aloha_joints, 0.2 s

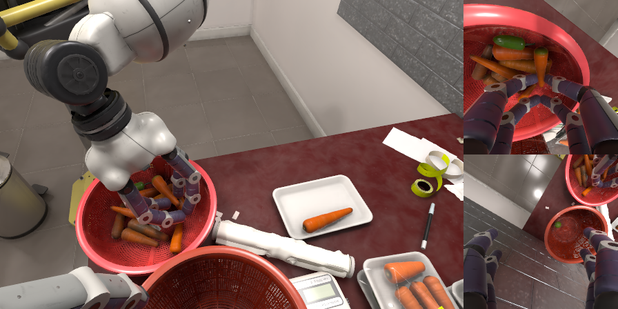R joints 117 43 -107 71 -72 97 124, 814 -499 1048, 0 0 -100, 13 99 0, 202, tips 30 -117 235, 29 116 235, -29 116 235, -29 -116 235. L joints 99 -10 -101 83 -99 88 167, 647 -185 809, 33 14 -93, 25 94 23, 10, tips 29 18 234, 29 -18 234, -29 -10 234, -29 9 234. Torso joints 531. Camera 913 -389 1353, -34 55 -76, 83 56 3
[1.720, -0.178, -1.771, 1.450, -1.725, 1.527, 2.909, 0.05, 0.029, 0.018, 0.234, 0.029, -0.018, 0.234, -0.029, -0.010, 0.234, -0.029, 0.009, 0.234, 2.035, 0.748, -1.876, 1.244, -1.261, 1.695, 2.165, 1.00, 0.030, -0.117, 0.235, 0.029, 0.116, 0.235, -0.029, 0.116, 0.235, -0.029, -0.116, 0.235, 0.531]

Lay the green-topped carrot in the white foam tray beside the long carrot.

[1.720, -0.178, -1.771, 1.450, -1.725, 1.528, 2.909, 0.00, 0.029, -0.002, 0.224, 0.029, 0.012, 0.219, -0.029, 0.021, 0.217, -0.029, -0.022, 0.218, 2.035, 0.748, -1.876, 1.244, -1.261, 1.695, 2.165, 1.00, 0.030, -0.117, 0.235, 0.029, 0.116, 0.235, -0.029, 0.116, 0.235, -0.029, -0.116, 0.235, 0.531]
